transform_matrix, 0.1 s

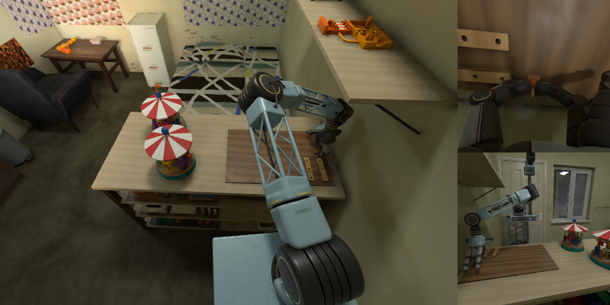R 660 -355 38, -1 0 -100, 100 -8 -1, 6, tips 0 -17 158, 30 125 157, 0 13 160, -30 125 157. Camera 15 197 898, 61 -5 -79, -8 -100 0
matrix: 0.079 0.997 -0.011 0.660 0.997 -0.079 0.000 -0.355 -0.001 -0.011 -1.000 0.038; gripper: 0.006; thumb: 0.000 -0.017 0.158; index: 0.030 0.125 0.157; middle: 0.000 0.013 0.160; ring: -0.030 0.125 0.157

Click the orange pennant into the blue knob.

matrix: 0.079 0.997 -0.011 0.661 0.997 -0.079 0.000 -0.355 -0.001 -0.011 -1.000 0.038; gripper: 0.000; thumb: 0.000 -0.014 0.158; middle: 0.000 0.008 0.159; ring: -0.030 0.124 0.158
